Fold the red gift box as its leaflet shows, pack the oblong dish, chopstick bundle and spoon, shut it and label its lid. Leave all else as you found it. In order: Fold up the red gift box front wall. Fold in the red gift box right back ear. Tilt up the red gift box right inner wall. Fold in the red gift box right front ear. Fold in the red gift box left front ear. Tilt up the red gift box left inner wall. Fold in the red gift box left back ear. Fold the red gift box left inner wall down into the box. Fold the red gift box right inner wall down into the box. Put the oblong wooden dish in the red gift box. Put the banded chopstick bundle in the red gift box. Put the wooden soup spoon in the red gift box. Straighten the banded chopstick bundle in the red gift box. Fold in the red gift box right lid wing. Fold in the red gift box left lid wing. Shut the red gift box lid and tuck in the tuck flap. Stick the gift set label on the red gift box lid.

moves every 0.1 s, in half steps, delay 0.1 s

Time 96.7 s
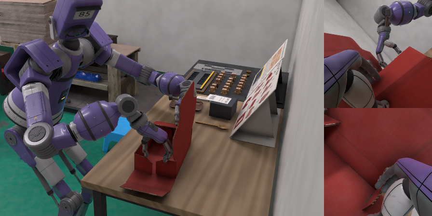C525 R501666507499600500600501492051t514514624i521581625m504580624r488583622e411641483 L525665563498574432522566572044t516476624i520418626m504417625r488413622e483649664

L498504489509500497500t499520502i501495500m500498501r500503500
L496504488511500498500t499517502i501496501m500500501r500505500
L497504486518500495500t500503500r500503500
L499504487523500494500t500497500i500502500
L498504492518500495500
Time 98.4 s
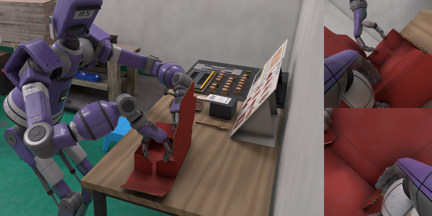C525 R501666507499600500600501492052t514514624i521581625m504581624r488583622e411641484 L524669560518593467527528592041t515480624i521424625m504424625r488427622e491634662

L497524501519496471500i500503500m500502500r500502500
L496526502514496471500t500495500i500503500m500502500r500502500
L496526502511498472500i500503500m500502500r500502500
L498524503506500473500t500496500i500504500m500502500r500502500
L499518504500500474500t501494499i500505499m500503500r500502500e494508513
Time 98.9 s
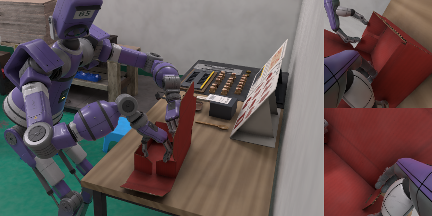C525 R501666507499600500600501492052t514514624i521581625m504581624r488583622e411641484 L524675560543589482528506596033t515475624i521428625m504428625r488431622e492632663

L501514506496498481500t501493499i500506499m500504500r500503500
L503510507490498486500t500493499i500506499
L505508508487498491500t500493499i500507499m500503500r500502500
L505508508485500493500t501492498i500508498m500503499r500502500
R500506500 L506508509484500495500t501492498i500510498m500504499r500502500
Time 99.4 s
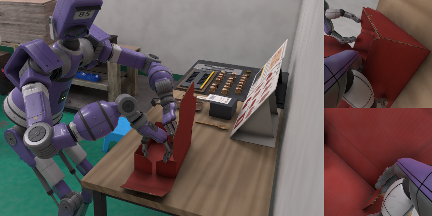C525 R501666507499600500600501492052t514514624i521581625m504581624r488583622e411641484 L524677562557579477528507596024t515470623i521430625m504432625r488434622e489635667

L506508509486498496500t502491498i499511498m500504499r500502500
L507506507492498497500t502491498i499512498m500505499
Lt503490497i499512497m500506498r500504499
L505504503t503489497i500513497m500507498
Lt504487496r500504499
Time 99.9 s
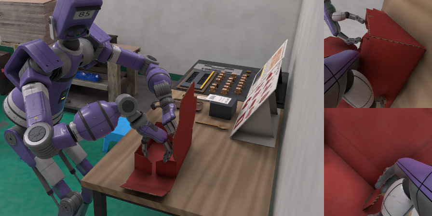C525 R501666507499600500600501492052t515514624i521581625m504581624r488583622e411641484 L524678562559575470528516595019t514467623i521432625m504434625r488435622e486638671

Lt504486496i499513497
Lt504484495i499514496m501507498r500504499
Lt505483495
Lt505482494i499515495m500508497r500505498
Lt505481493i499516495m500508497
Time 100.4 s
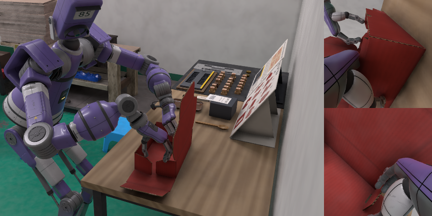C525 R501666507499600500600501492052t515513624i521581625m504580624r488583622e411641484 L524678563559575470528515595016t514466623i521434625m504435625r487437622e486638671

Lt505480493m500509497
Lt506479493i500516495
Lt506478492i500516495
hold
Lt507477491i499517494m501509496r501505498
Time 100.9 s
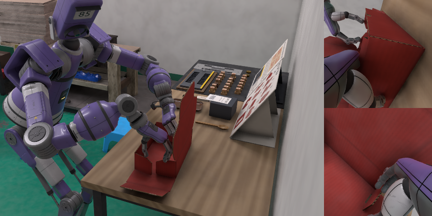C525 R501666507499600500600501492052t515513624i521581625m504580624r488583622e411641484 L525678563559575470528515595014t513465623i522436625m504436625r487438621e486638671

Lt507476490i498517493r501506498
hold
hold
hold
L503508499490498493500
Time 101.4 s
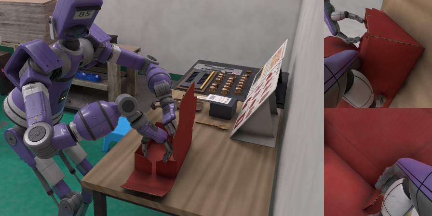C525 R501666507499600500600501492052t515513624i521581625m504580624r488583622e411641484 L525678563559575471528515595012t514464623i520437625m505437625r488438621e486638671

L503514502484498487500t507483494i500512496m500508497r500505498
L501518503487498487500t507487495i500509497m499506497
L502522501493498488500t507490497i500507498m499505498r501505498
L501530503497498491500t502490497i500506498m500503499r501502499
L501534503497500491500t501491498i500505499m500502500
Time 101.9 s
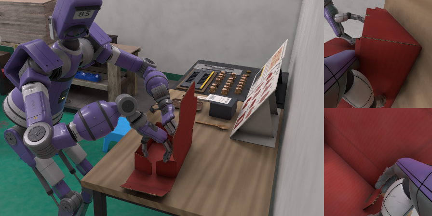C525 R501666507499600500600501492052t515513624i521581625m504581624r488583622e411641484 L525678563565568466528520594013t515466623i521438624m504438624r487438621e483643673

L501536503498500492500t501492498i500504499r500501500
Lt502493498
Li500503499m500501499
Lt502494498i500502499
hold
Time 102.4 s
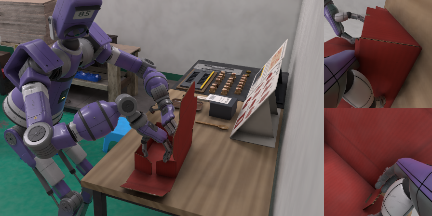C525 R501666507499600500600501492052t515513624i521581625m504581624r488583622e411641484 L525678563565568466527521594013t513466623i521439624m504438625r488437622e483644672

hold
hold
Lt503495499
L502530504t503489497i499504499m501502499r500502499
L502522504498502492500t504479492i499510497m501505498r500504499
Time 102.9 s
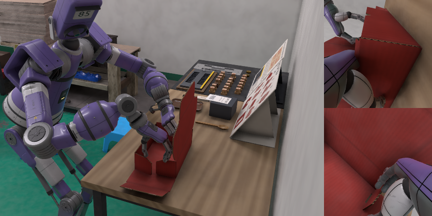C525 R501666507499600500600501492052t515513624i521581625m504581625r488583622e411641484 L525678563565568466527521594013t513466623i521439624m504438624r488437622e483644672

L502516504499502494500t505474489i499513496m500507498
L502514501t505474489i500513495m500507498
Lr500504499
Lt505474489m500506498
Lr500504499
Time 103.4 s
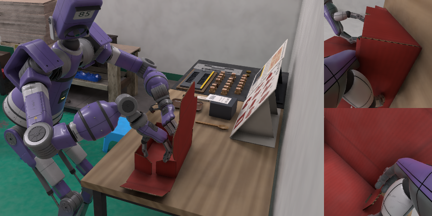C525 R501666507499600500600501492053t515513624i521581625m504581624r488583622e411641484 L525678563565569468526520594007t513464622i521443623m504441624r488439621e483643672

hold
Lr501505498
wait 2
L502512501498504496500t505476489i499509496r500504499
L502512501498506499500t505478491i499508497m501505498r500503499
L502516501495504497500t504480492i499507497m501504498
L502520501495502492500t504482493i499506498
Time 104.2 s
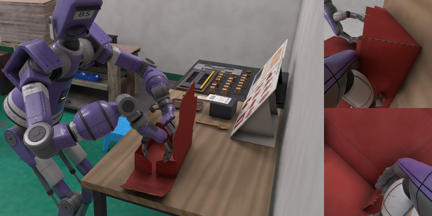C525 R501666507499600500600501492053t515513624i521581625m504581624r488583622e411641484 L525678563564570468527519595006t513463622i521443623m504441624r488439621e484642672

L500526500495502490500t504483494m500503499
L500532500495502490500t504484494r500503499
L502534501497502491500i500505498
hold
Lt504484495
